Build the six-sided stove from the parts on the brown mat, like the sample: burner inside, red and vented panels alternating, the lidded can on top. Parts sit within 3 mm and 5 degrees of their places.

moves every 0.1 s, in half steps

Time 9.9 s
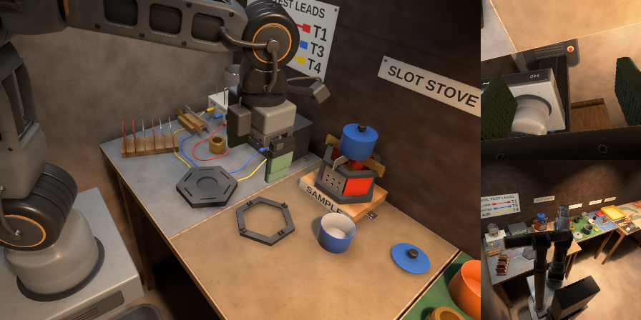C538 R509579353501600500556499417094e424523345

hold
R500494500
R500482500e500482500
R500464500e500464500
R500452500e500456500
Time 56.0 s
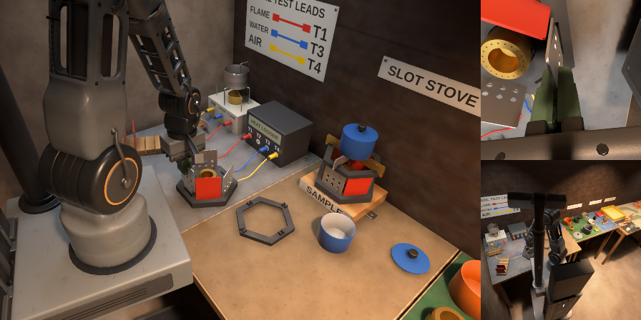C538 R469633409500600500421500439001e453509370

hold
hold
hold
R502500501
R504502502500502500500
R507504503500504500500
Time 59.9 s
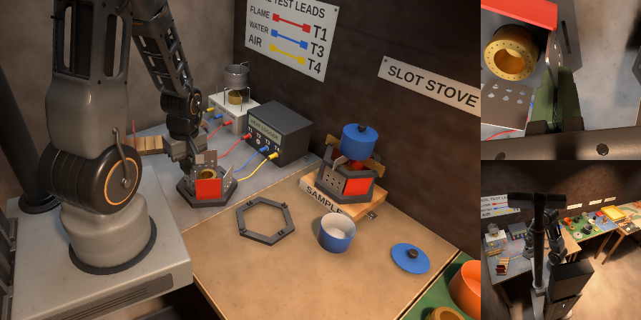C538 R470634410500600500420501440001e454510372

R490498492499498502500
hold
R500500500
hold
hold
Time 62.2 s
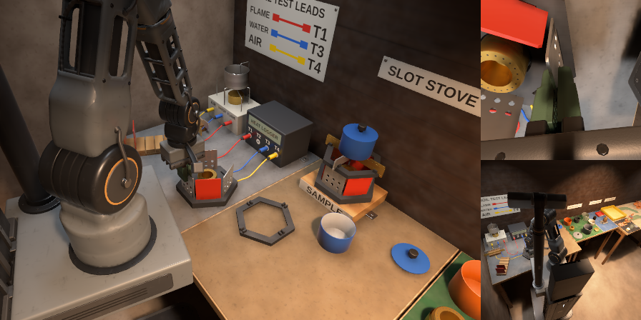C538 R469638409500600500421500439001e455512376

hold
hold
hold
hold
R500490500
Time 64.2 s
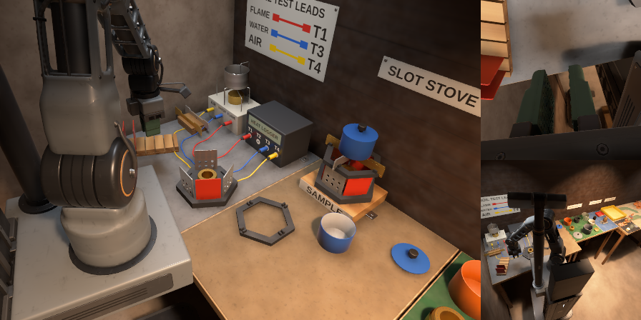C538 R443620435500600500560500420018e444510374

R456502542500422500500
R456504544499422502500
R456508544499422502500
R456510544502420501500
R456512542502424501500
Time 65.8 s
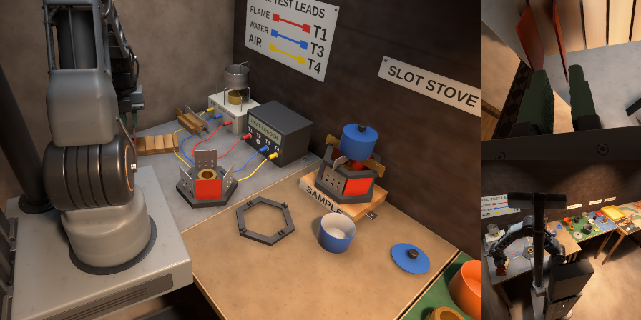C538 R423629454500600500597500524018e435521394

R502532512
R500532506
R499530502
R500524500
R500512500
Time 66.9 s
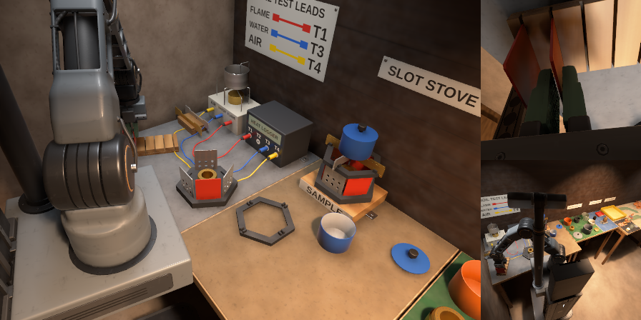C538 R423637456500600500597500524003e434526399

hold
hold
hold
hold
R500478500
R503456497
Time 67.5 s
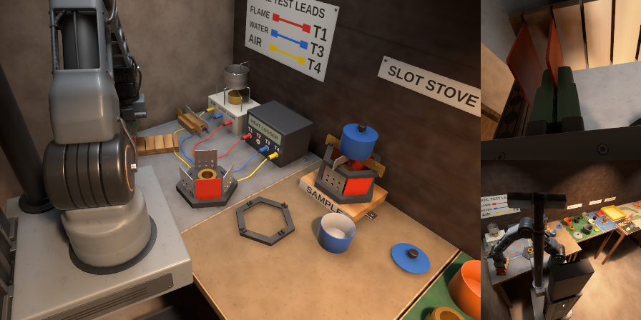C538 R423634456500600500597500524001e434525398

R517446485500506500500
R536450472500514500500
R561460452500524500500
R580474434501534498500
R588488424501538498500
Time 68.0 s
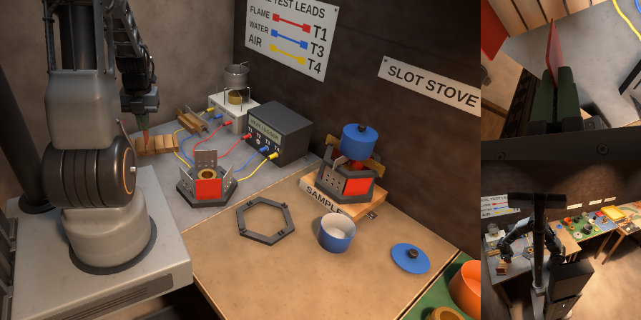C538 R438624444500600501600500504001e440515385

R591496421500538500500
R593504422498538499500
R592514424498538499500
R585524427498536499500
R574530438501532498500
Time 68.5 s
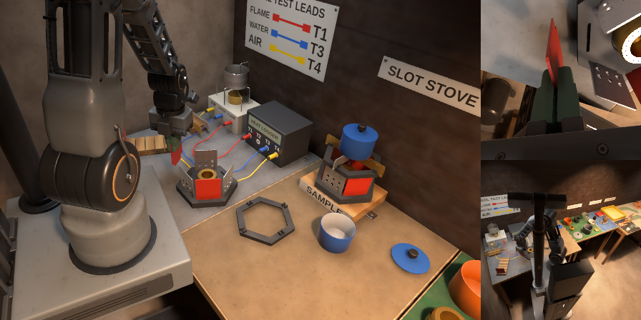C538 R462627424500600500595500470001e449510374

R550534458501522498500
R527534477498512499500
R513522490
hold
hold
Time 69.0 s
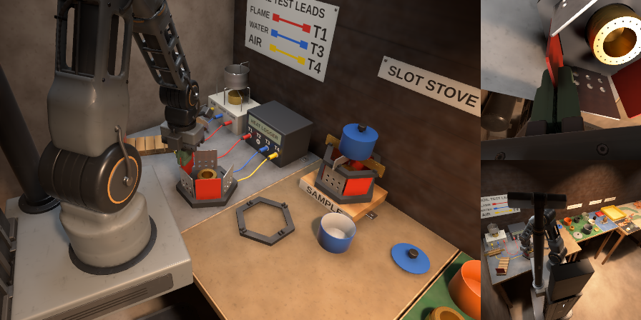C538 R468633419500600500592500462001e453511376

hold
hold
R500502500
R498506499
R498510499
R500510500
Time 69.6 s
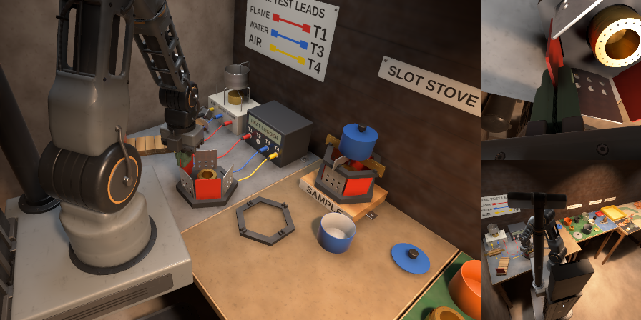C538 R467634419500600500593500462001e453512377

R500510500
R500510500
R500512500
R500512500
R500510500
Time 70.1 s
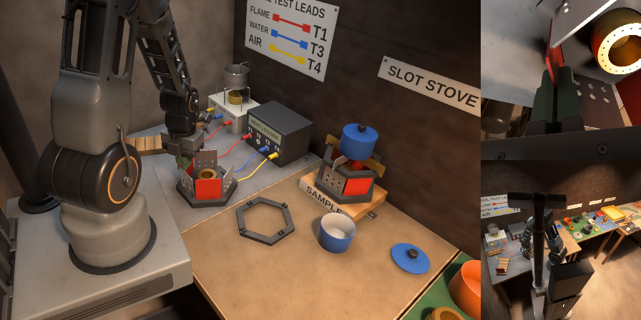C538 R467638419500600500593500462001e454513380

R500510500
hold
hold
R500500500
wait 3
R500500500500500500513
hold
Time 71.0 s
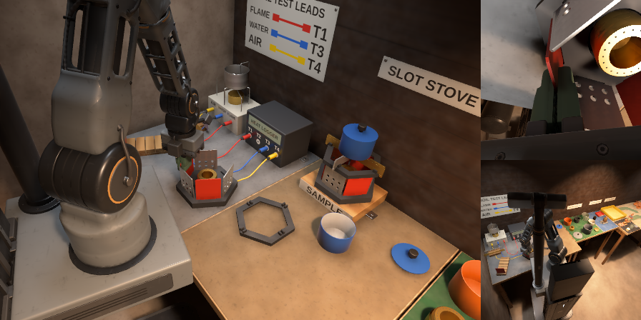C538 R467638419500600500593500462001e454514381

hold
hold
hold
R500484500
R500466500
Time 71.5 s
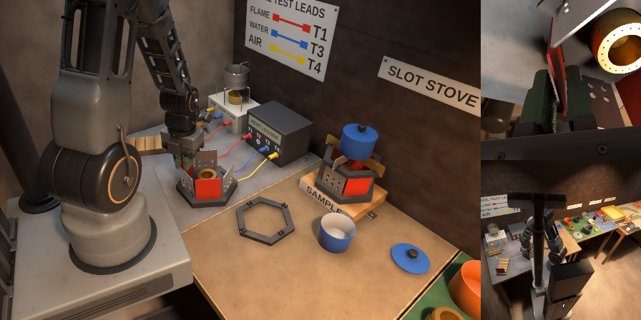C538 R467636419500600500593500462014e454513380

R497442503500498500500
R488426508500496500504
R464428524500486500500
R437442543500476500500
R419464555500470500500
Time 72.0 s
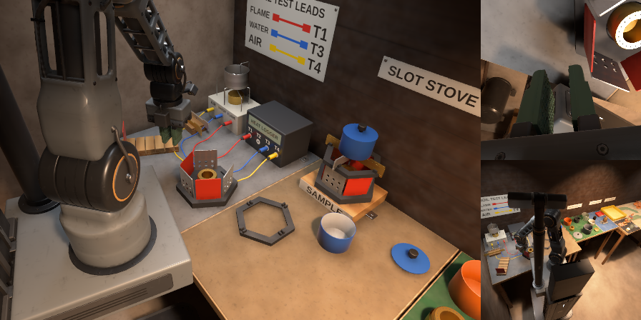C538 R457619426501600501597499474018e448508367

R409480562500468500500
R406494560499466502500
R405504562499466502500
R404512564499466502500
R405520562499466502500
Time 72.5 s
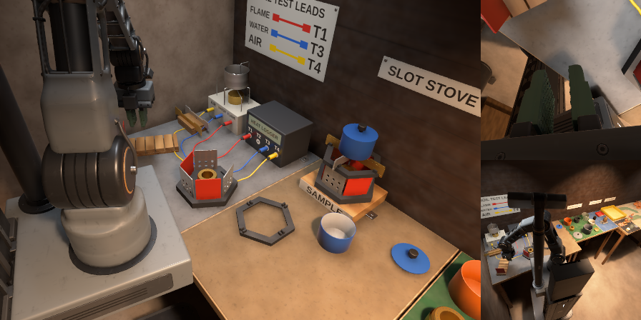C538 R431618442501600500600500506018e440512378

R413530557502468501500
R423538550502472501500
R444540535501480503500
R470536520501488503500
R490524509
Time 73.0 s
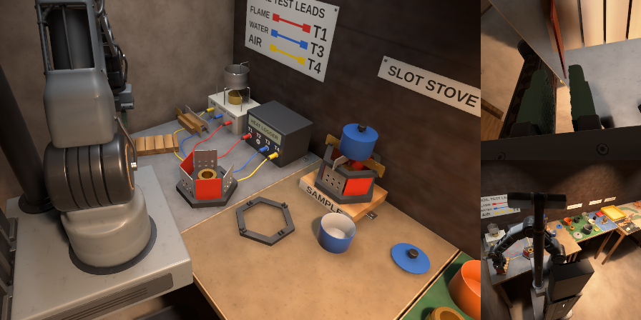C538 R416627452500600500597500525018e432520391

R497510503
R500502500500500500500
hold
R500502500500500500497
R500510504500500500497
R500522511
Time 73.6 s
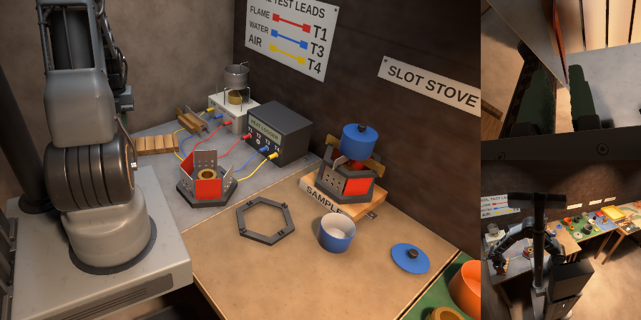C538 R416629453500600500597500525018e431521393

R500530511
R500532506
R502530501
R502524501
R500514500
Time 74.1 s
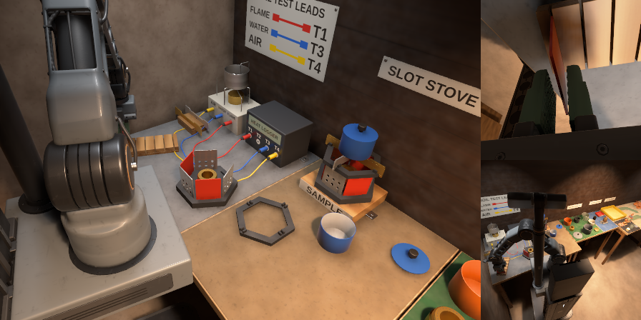C538 R416637454500600500597500525015e430525398

hold
hold
R501500498500500500485
hold
R500500500
hold
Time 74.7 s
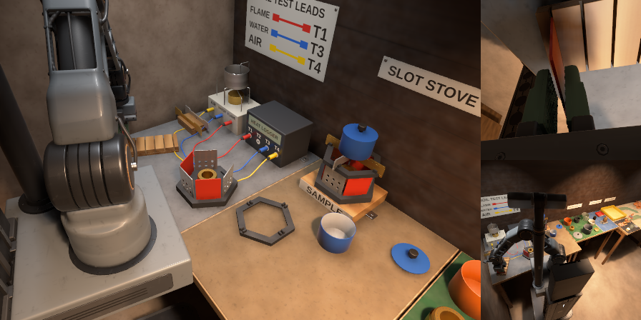C538 R416637454500600500597500525007e430525398

hold
hold
hold
hold
R500478500
R503456499500502500500
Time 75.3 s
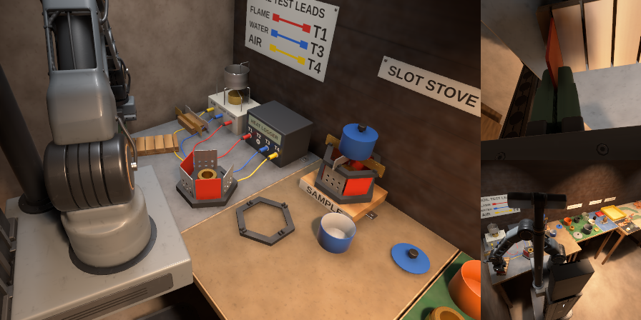C538 R416636454500600500597500525001e430525397

R512446496500512500500
R528450494500526500500
R550450490500544500500
R565452484498560499500
R575456481498570499500
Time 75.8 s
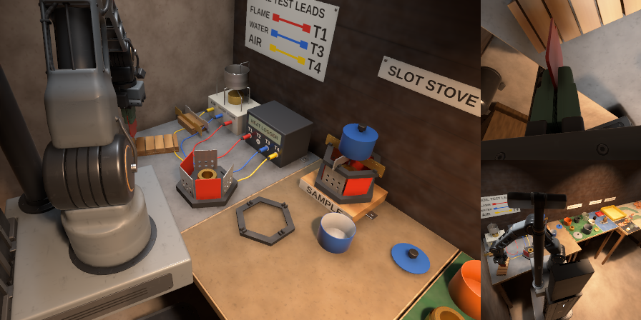C538 R426622452500600500600500493001e437517388

R578460480499574497500
R579464481501576498500
R580468479500576500500
R580470479500574500500
R578474478498574499500
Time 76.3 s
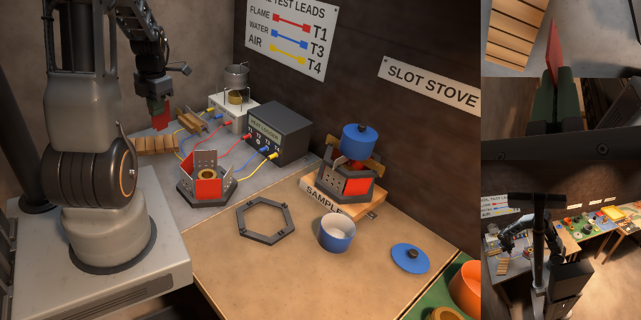C538 R448612447499600500571501430001e445512379

R576478478499576497500
R576482478499576497500
R576486478500574500500
R576490480500574500500
R575494477499574497500
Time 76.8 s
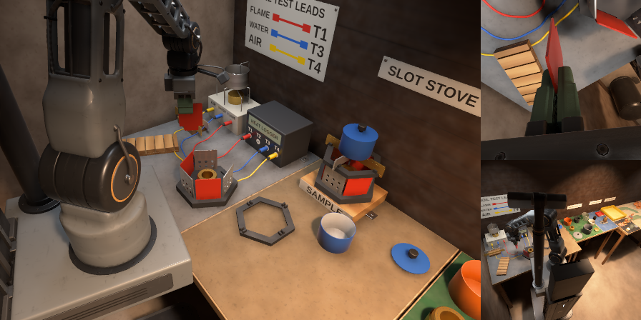C538 R469608440499600500508500400001e451510373

R575500477499576497500
R571508475500574500500
R572518474500574500500
R566538471499572497500
R557558467499570497500
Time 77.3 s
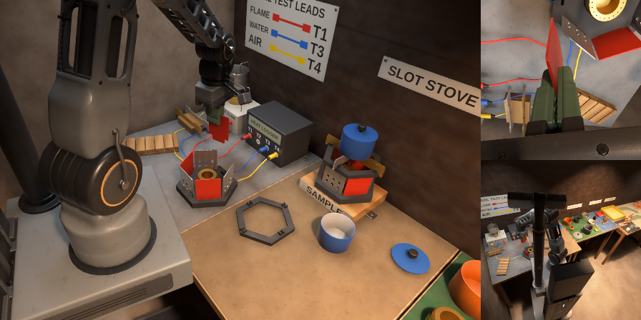C538 R489612433499600500441500419001e457511374

R534578471500552500500
R513590475500532500500
R498578484499516497500
R491554490
R493526495
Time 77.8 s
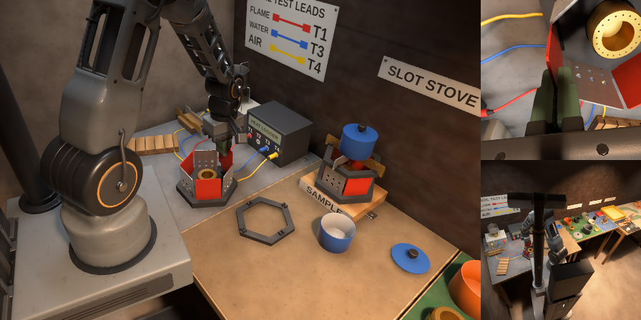C538 R493632428500600500420500440001e464516382

hold
hold
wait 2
R500500500
R500502500
R503506499500498500500
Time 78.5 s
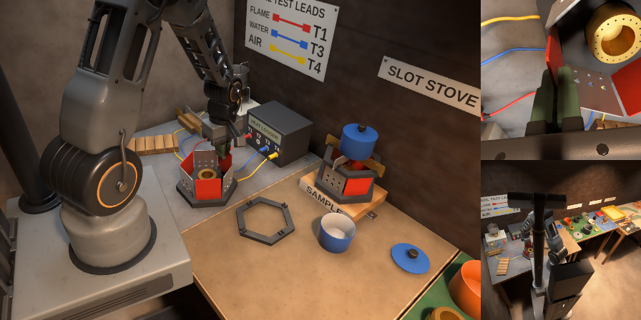C538 R492633427500600500420500439001e465517383

R503508499
R502510501
R500512500
R500512500
R500510500
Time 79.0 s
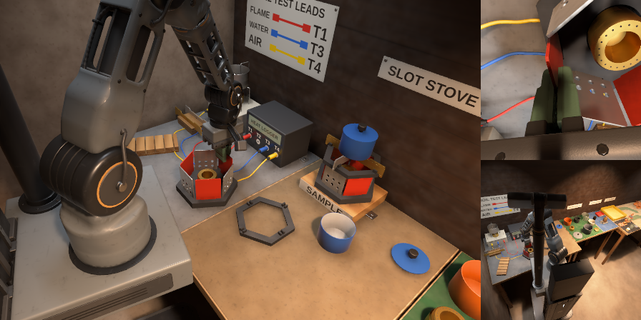C538 R493636427500600500421500439001e466518384

R500510500
R500512500
R500510500
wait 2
R500500500
hold
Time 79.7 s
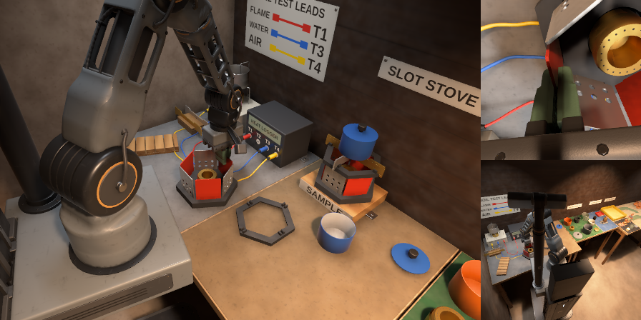C538 R493638428500600500421500439001e467519386

hold
hold
R500500500500500500513
hold
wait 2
R500496500
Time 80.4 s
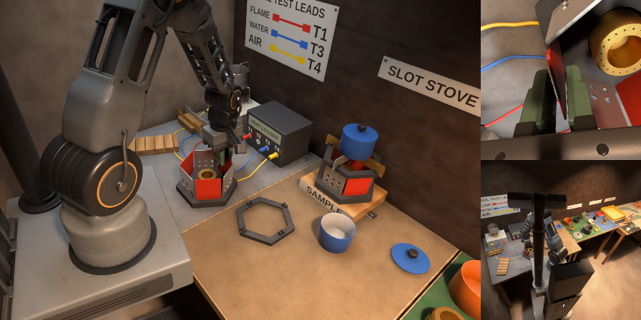C538 R493638428500600500421500439014e467519386

R500482500
R503462499
R511442489500494500500
R524434478500486500522
R546454458501474503500
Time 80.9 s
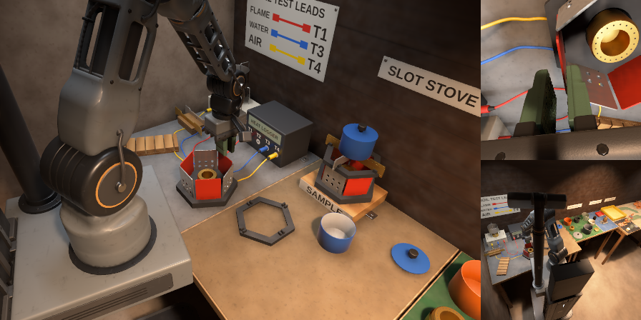C538 R495627425500600500424500435014e463514378

R567482439501462503500
R576514432500456500500
R574536431500456500500
R565552438500462500500
R556558450500468500500
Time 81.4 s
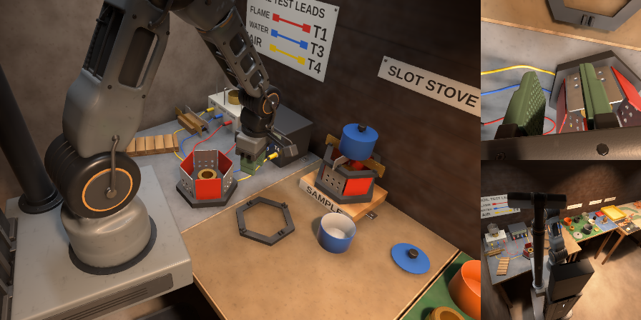C538 R514631408499600501453500412036e473516373

R535552469498480499500
R517542485499490497500
R505524493
hold
R500500500
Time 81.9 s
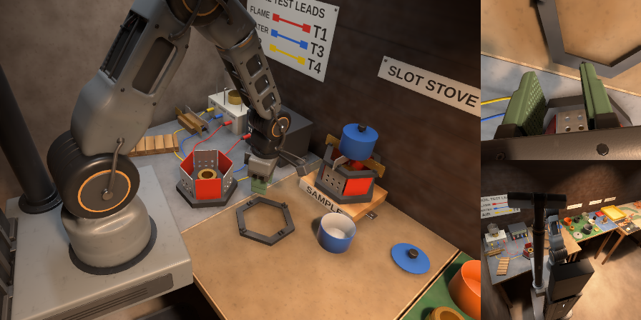C538 R519640403500600500462500407036e480520375

hold
hold
hold
R516516494500500500496
R531532489
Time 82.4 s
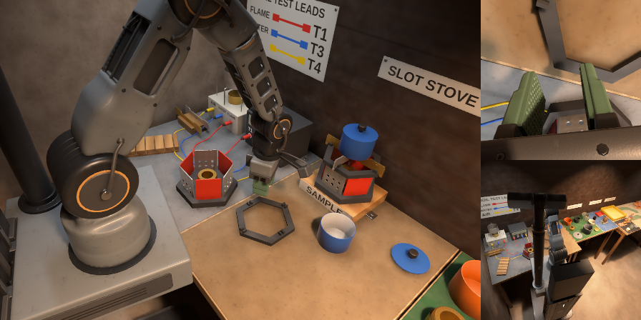C538 R521642403500600500462500407036e482521375

R537546489
R532552490
R518548494
R507534499
R500518500
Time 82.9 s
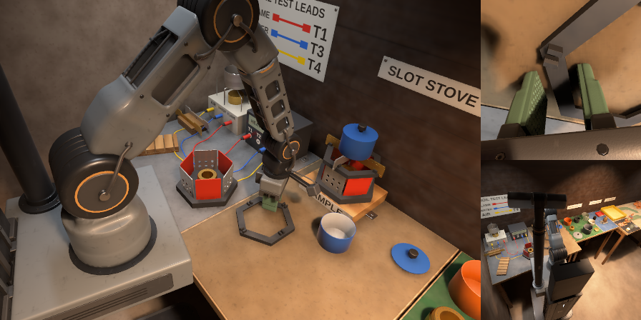C538 R527653401500600500462500407032e491530378

hold
hold
R500500500500500500468
hold
hold
hold
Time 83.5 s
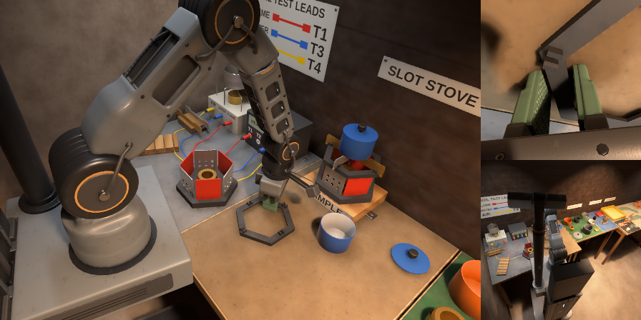C538 R527654401500600500462500407020e492530379

hold
hold
hold
hold
R498474499500498500500
R495446502500496500500
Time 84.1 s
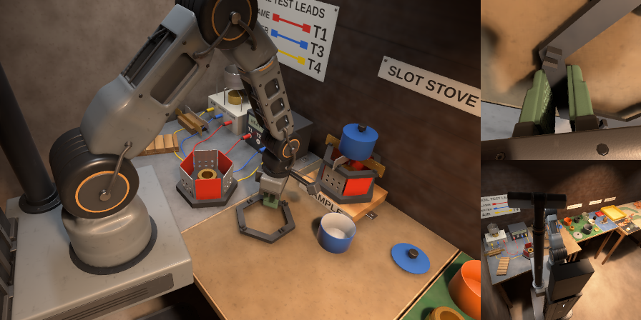C538 R527650401500600500463500407015e490529378

R480418507500484500500
R464400513499470502500
R440402520499454502500
R419416527500438500500
R406436532500428500500
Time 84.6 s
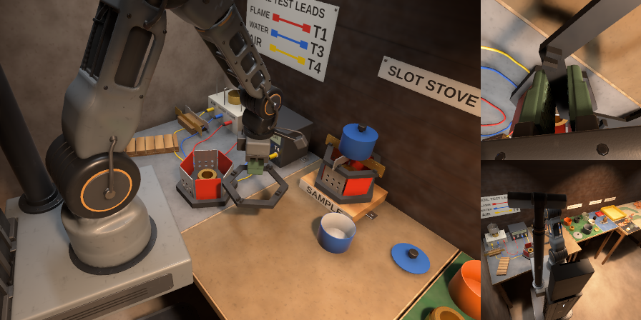C538 R511626406501600500503500400015e471514370

R403456535499424502500
R403472535501422503500
R398484536501420503500
R397498535499420502500
R401510535499422502500
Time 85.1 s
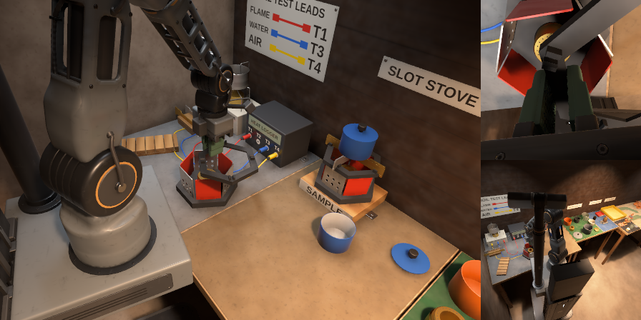C538 R484621416500600500569500428015e456509367

R411522532499430502500
R422530526499440502500
R447534519502458501500
R469532511502474501500
R488520504
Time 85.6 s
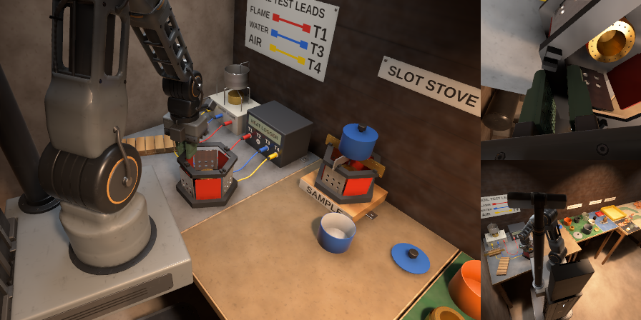C538 R469629421500600500592500461015e453510374

hold
R500500500
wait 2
R499502502498498499500
R497506501
R497508501
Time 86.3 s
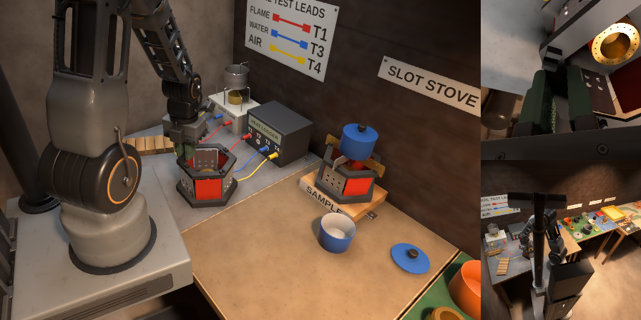C538 R469630421500600499593500462015e453511375

R500510500
R501510498
R501510498
R500510500
hold
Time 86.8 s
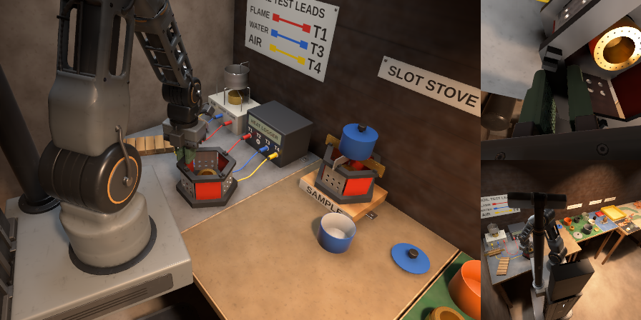C538 R469633421500600499593500462015e454512378

hold
R501500498500500500511
hold
R500502500499500502500
hold
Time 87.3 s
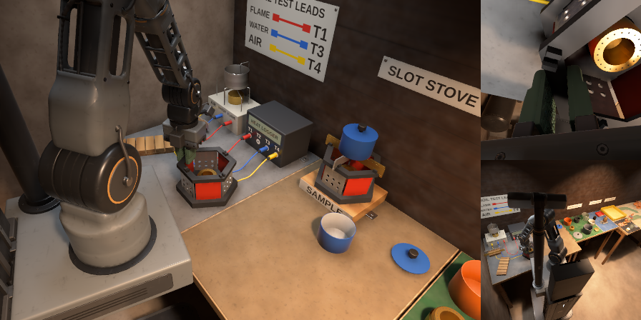C538 R469633421500600500593500462015e454512378

hold
hold
R500498500
R499484502500498500500
R500462504
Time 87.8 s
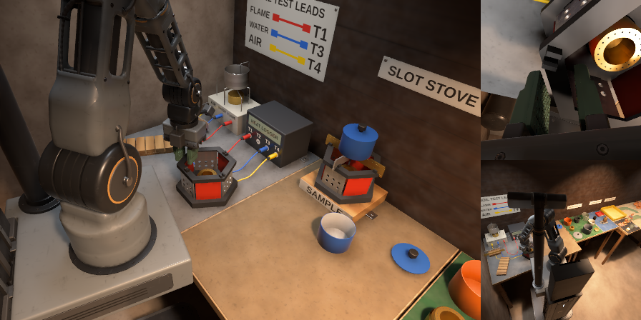C538 R469632422500600499593500463026e453512377

R499448528500488500500
R498448562500470500512
R497464596500454500500
R495484615500446500500
R496500624501444503500
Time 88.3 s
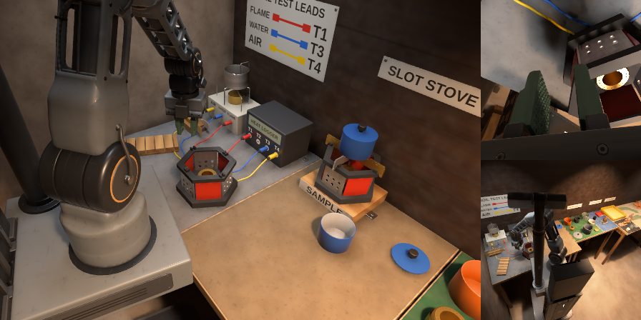C538 R468621440500600499600500493028e452513381

R495512626501442503500
R495522626502440501500
R496530624502442501500
R496538613502448501500
R496546602502452501500
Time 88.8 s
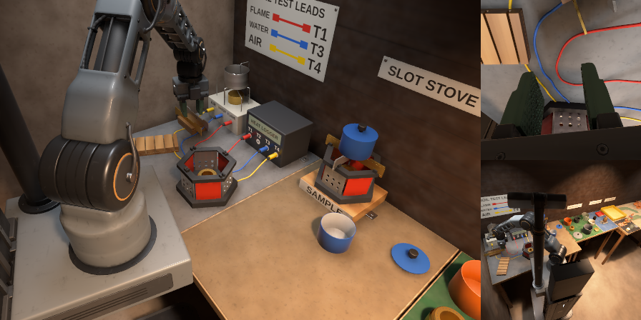C538 R466627474499600499589501545038e454531404

R498548577503464499500
R500544546503478499500
R500530520502490501500
R500512506
hold
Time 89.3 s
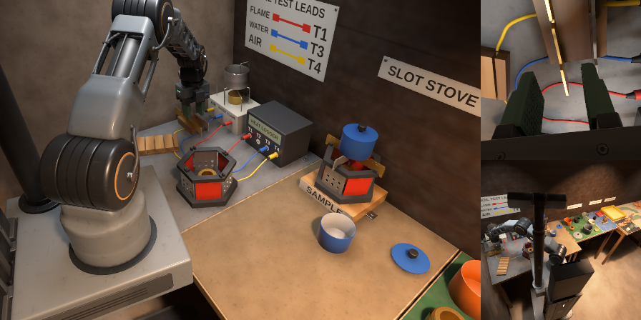C538 R466636485499600499579501561038e454543414

hold
R499502502500500500478
R490510513
R482520523501500498500
R478532526
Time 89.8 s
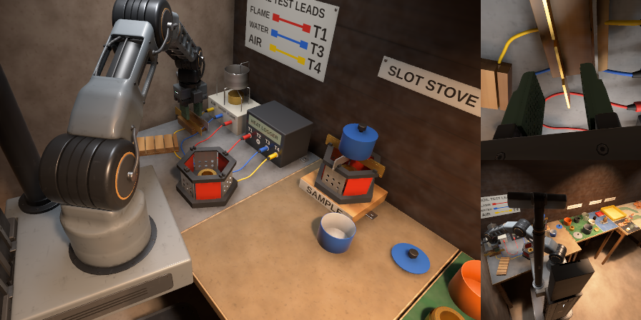C538 R463639489500600500579500561032e453546416

R482540523
R491538511
R497530503
R500516500
hold
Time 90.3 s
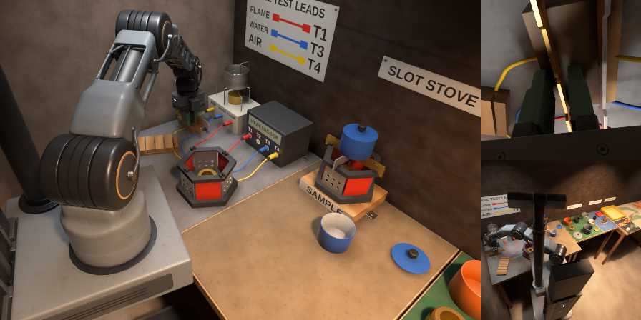C538 R461646491500600500579500561016e452553419

hold
R500500500500500500484
hold
hold
hold
hold
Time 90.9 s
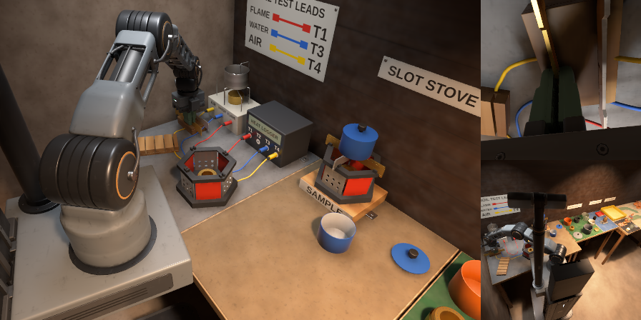C538 R461647491500600500579500561003e452553419

hold
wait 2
R500478500
R502454496
R507432479
R512424455
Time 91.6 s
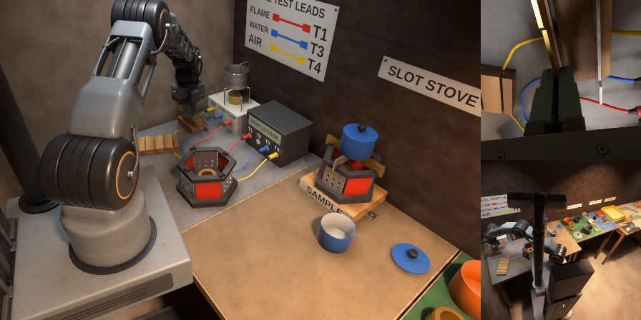C538 R462636488500600500579500561002e452547416

R521428429
R528442408
R531454396
R531462394
R532470392
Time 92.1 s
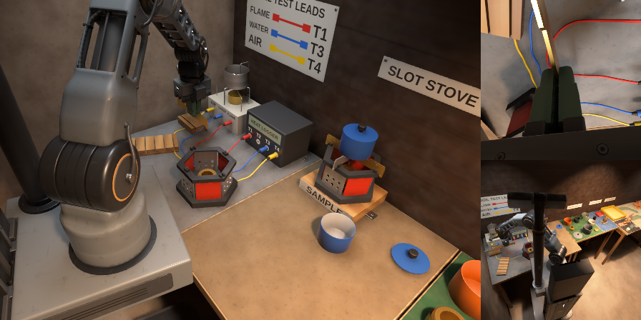C538 R470622463500600500579500561002e454524398

R532476388
R532480388
R532484388
R534490388500500500500
R532496388
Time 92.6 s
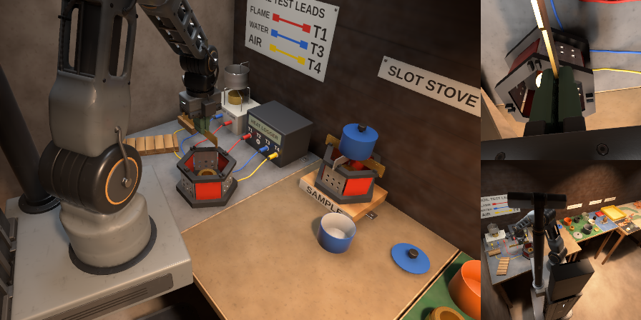C538 R479618432500600501579499561002e455512376

R529504393
R528512401
R521520429
R512524460
R506516485
